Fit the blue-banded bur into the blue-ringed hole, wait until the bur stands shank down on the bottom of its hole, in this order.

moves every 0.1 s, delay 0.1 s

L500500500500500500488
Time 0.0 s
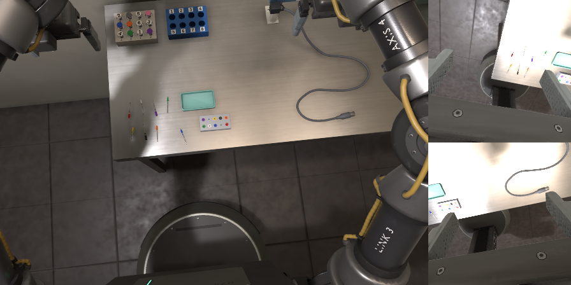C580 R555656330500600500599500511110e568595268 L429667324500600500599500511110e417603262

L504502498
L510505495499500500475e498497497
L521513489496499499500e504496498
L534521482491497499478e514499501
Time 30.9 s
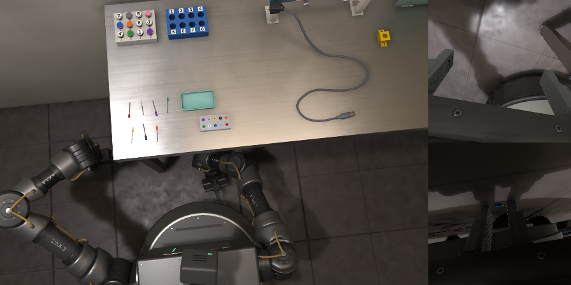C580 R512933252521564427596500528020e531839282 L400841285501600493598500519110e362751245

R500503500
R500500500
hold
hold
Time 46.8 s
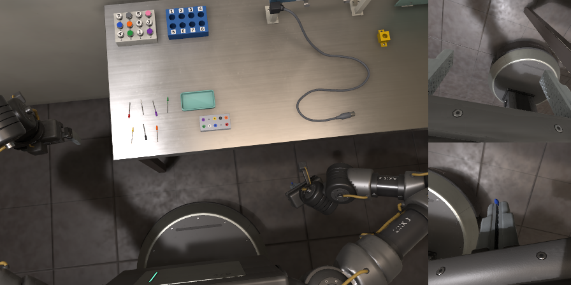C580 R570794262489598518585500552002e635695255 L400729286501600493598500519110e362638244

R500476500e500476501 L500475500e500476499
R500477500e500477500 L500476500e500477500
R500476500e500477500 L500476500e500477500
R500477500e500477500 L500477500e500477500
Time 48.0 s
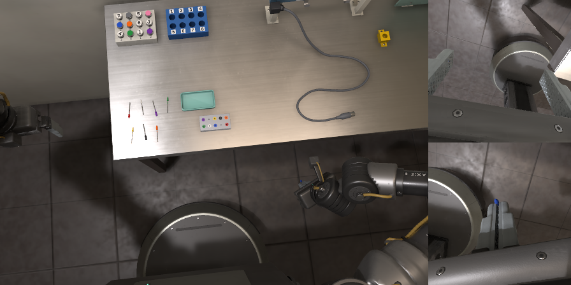C580 R570765262489598518586500552002e635667256 L400700285501600493598500519110e362610244

R500477500e500476500 L500477500e500476500
R500476500e500476500 L500476500e500476500
R500476500e500476500 L500476500e500477500
R500476500e500476500 L500476500e500476500
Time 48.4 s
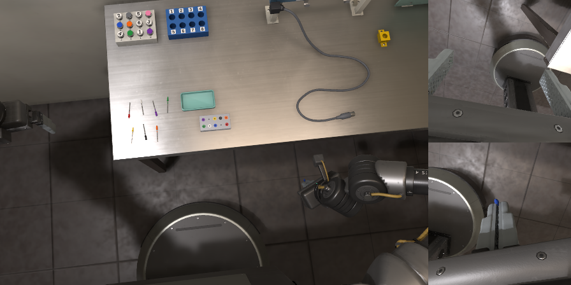C580 R570756262489598518585500552002e635658256 L400691285501600493598500519110e362601244

R500479500e500478499 L500479500e500477501
R500484500e500481499 L500484500e500480502
R500489500e500487499 L500490500e500487501
Re500494500 L500495500
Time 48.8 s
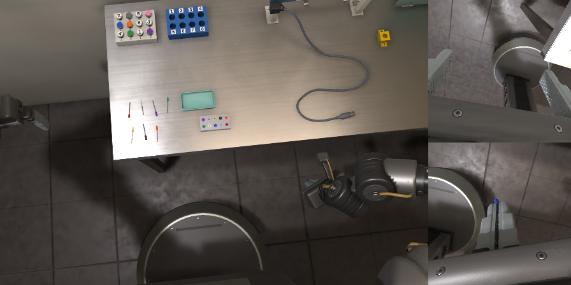C580 R570748262489598518586500552002e635650255 L400683285501600493598500519110e362593245

hold
hold
R497495501498500499500
R493488502495500498500
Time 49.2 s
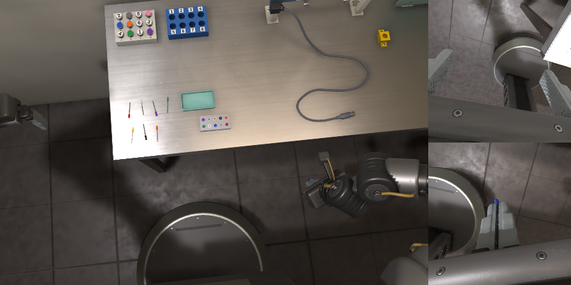C580 R570748262489598518586500552002e635650256 L400682285501600493598500519110e362593245

R487477507491499495500
R484469510487499492500
R481462514486498490500
R479460515487498490500e445455549
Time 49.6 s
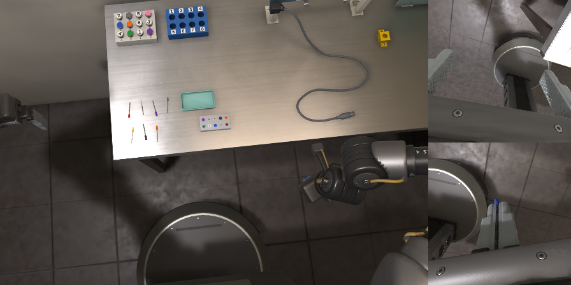C580 R565739265495600505585501553002e620639275 L400682286501600493598500519110e362593245

R477461516490496492500
R475462517493495494500
R473464519496493497500
R471466522500492500500 L500499500
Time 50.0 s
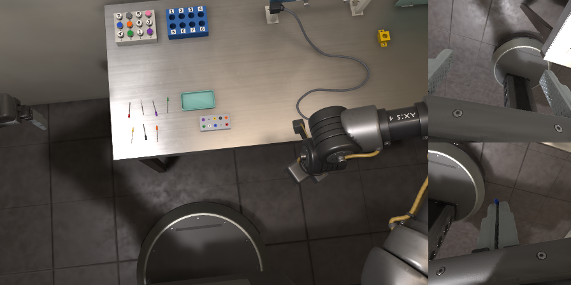C580 R556723271505600494582500558002e603624286 L400682285501600493598500519110e363593245

R468469524504491504500
R465473525507491507500
R461478526511491510500
R459483526515491513500e494493502
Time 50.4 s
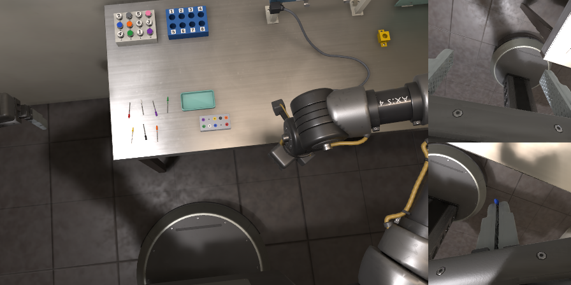C580 R543712281500600500574500567002e597616288 L400682286501600493598500519110e362593245

R457489525517492517500e501502500
R458494523517493519500
R458501520517494519500
R458506518517496520500
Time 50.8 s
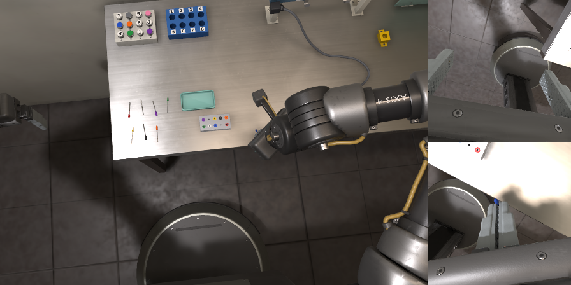C580 R526708290477595520567500575002e597620289 L399682285501600493598500519110e362593245

R457512515517498520500
R459517513516499520500
R466520509514499517500
R478519506511499513500
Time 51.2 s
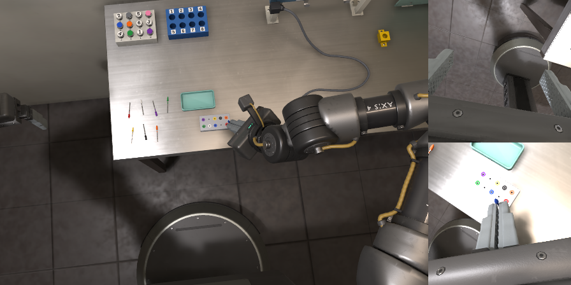C580 R509713296454580538564501577002e601642288 L399682286501600493598500519110e362593245

R488516503508499509500
R496511501505499505500
R499506500
hold
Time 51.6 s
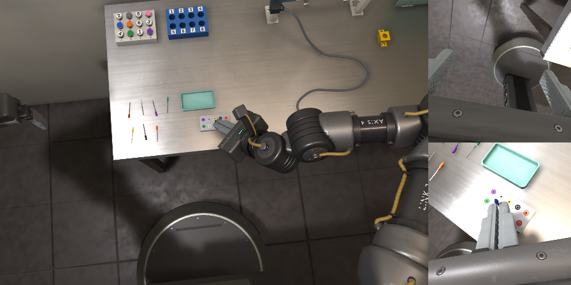C580 R505718298445571544563500578002e606656282 L400682286501600493598500519110e362593245

R500500500500500501500
hold
hold
hold
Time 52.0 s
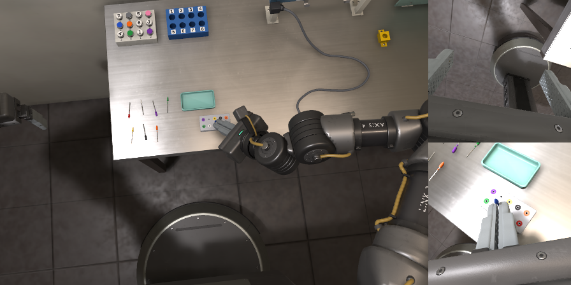C580 R505719298445571544562500578002e607656281 L400682286501600493598500519110e362593245

R500502499
R500504499
R500505500
R500504501
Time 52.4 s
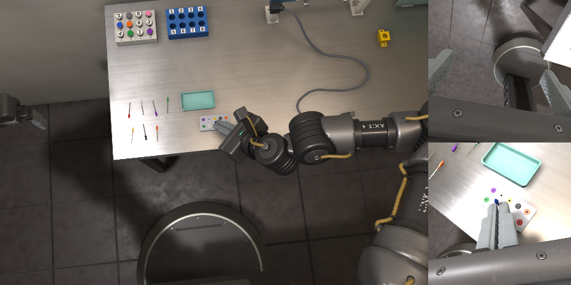C580 R505720297445571544562500578002e607658281 L399682286501600493598500519110e362593245

R500503500
R500503500
R500502500
R500502500
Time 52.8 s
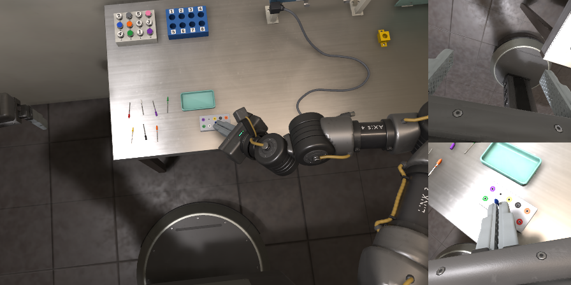C580 R505721297445571544562500578002e607659280 L400682286501600493598500519110e362593245

hold
hold
hold
R500501500
R500503500
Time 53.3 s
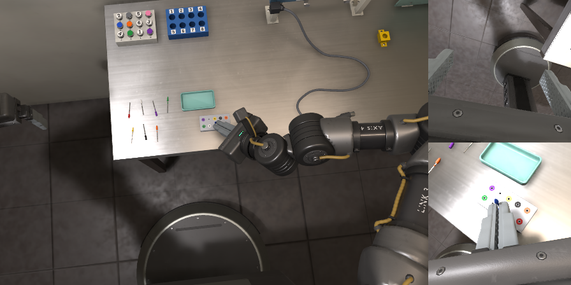C580 R505722297445571544562500578002e607659280 L400682286501600493598500519110e362593245

R500504500
R500504500
R500504499
R500504499
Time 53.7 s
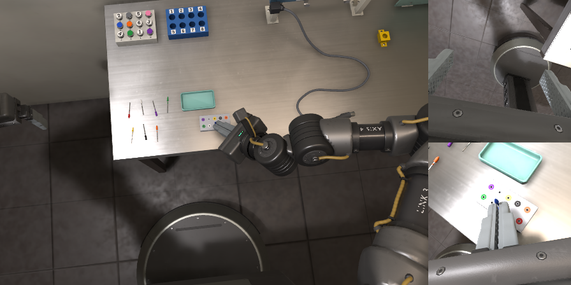C580 R505723298445571544562500578002e608661280 L400682286501600493598500519110e362593245

R500503500e500500500
hold
R501501500
hold
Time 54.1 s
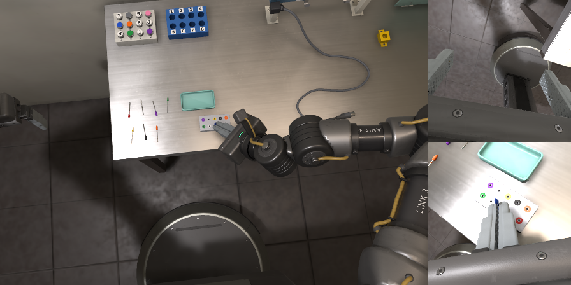C580 R505724297445570544562500578002e608661279 L400682285501600493598500519110e362593245

hold
R500501500500500500518
hold
hold
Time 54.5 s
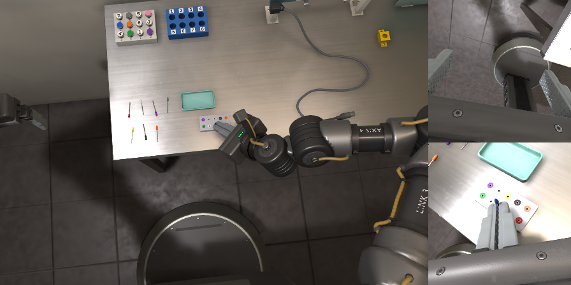C580 R505724297444570544562500578014e608661279 L400682285501600493598500519110e362593245

hold
R501500500500500500514
R504498497
R508494493500500500526
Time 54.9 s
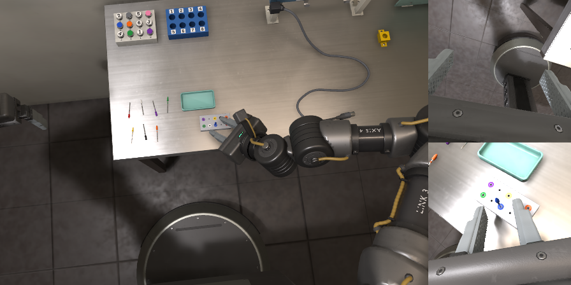C580 R506724297445570544562500578033e608661279 L399682286501600493598500519110e362593245

R516488487
R523483481500500500537
R529480477
R528479475500500500537e526478485
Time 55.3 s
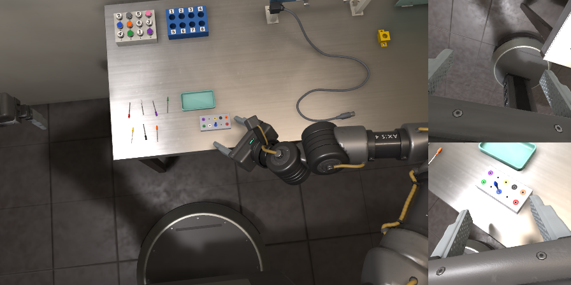C580 R513718291445570544563500578085e616657274 L400682286501600493598500519110e362593245

R518484479500499501500e514465497
R511490487e499451510
R509495497500500499500e492454514
R508497501500501499500e496471508
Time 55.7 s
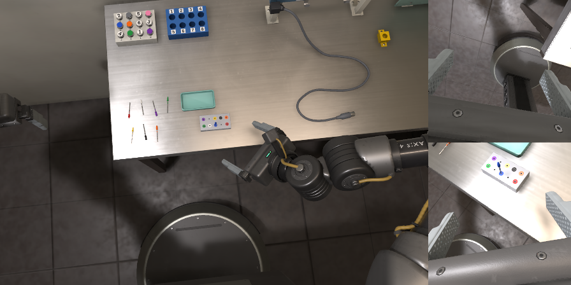C580 R520713285444570544562500578110e619641276 L400682285501600493598500519110e362593245

Re498491502
hold
hold
hold
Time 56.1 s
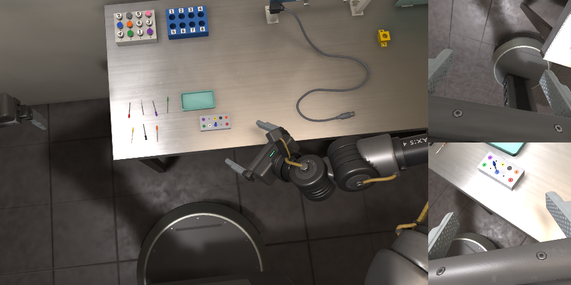C580 R521713285444570545563500578110e619639276 L400682285501600493598500519110e362593245

hold
hold
hold
hold
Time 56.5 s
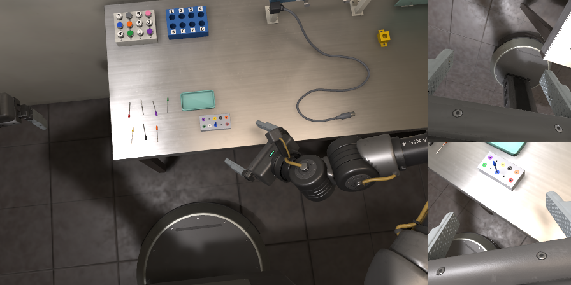C580 R521713285444570544563500578110e619639276 L400682286501600493598500519110e362593245

hold
hold
hold
hold
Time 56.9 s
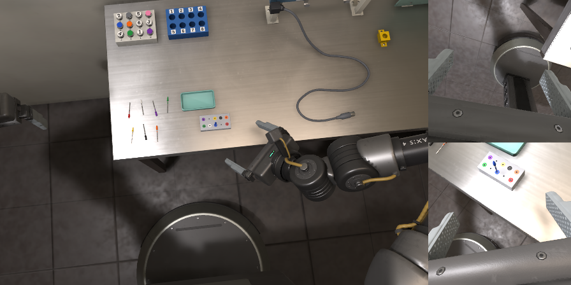C580 R521713285444570544563500578110e619639276 L400682286501600493598500519110e362593245

hold
hold
hold
hold
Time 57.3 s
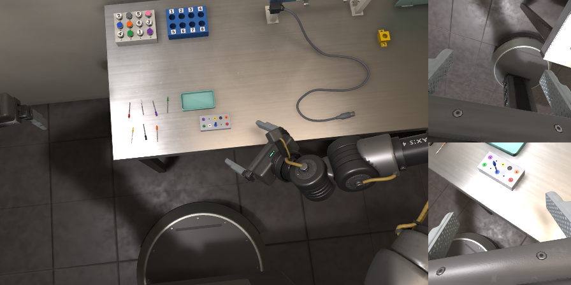C580 R521713285444570544563500578110e619639276 L400682286501600493598500519110e362593245

done
